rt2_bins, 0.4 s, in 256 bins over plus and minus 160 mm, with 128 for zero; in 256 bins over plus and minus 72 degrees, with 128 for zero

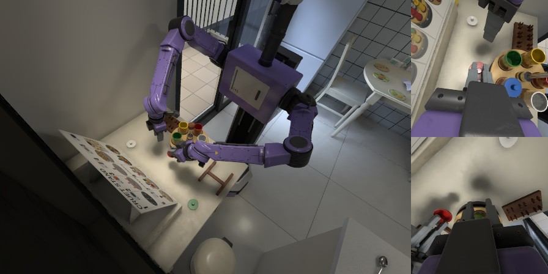R 556 -161 128, -1 0 -100, -26 -97 0, 29. L 560 -51 129, 11 -70 -70, -99 -15 -1, 13. Base. Camera 874 325 885, -51 -35 -79, -69 71 14

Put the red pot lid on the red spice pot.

0 176 66 96 128 128 103 175 49 154 151 128 128 118 255 128 128 128
